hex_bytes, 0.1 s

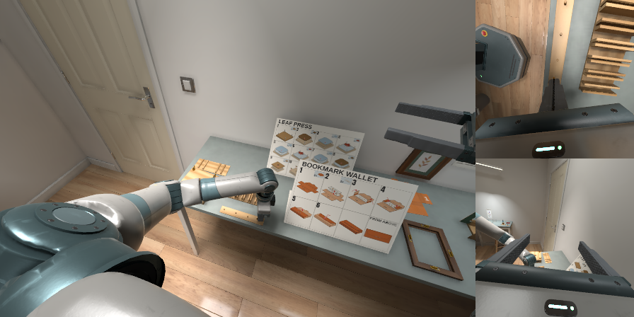R 375 258 393, -78 10 62, 62 0 78, 128. L 100 800 443, 0 100 0, 6 0 100, 2. Base. Camera 832, 0 70 72, 100 0 0

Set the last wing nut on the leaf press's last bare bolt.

80080080080080080000086A82677C8007FF79DFF6800800800
